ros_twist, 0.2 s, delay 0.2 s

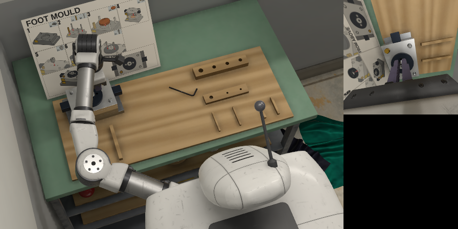R 781 217 148, 1 -1 -100, -100 -5 -1, 8. Base. Camera -196 278 1684, 46 -15 -88, -30 -95 1

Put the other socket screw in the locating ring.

twist: {linear: {x: -0.001, y: 0.001, z: -0.002}, angular: {x: 0.00, y: 0.00, z: 0.00}}
gripper: {position: 0.000}
cmd_vel: {linear: {x: 0.000, y: 0.000}, angular: {z: 0.00}}
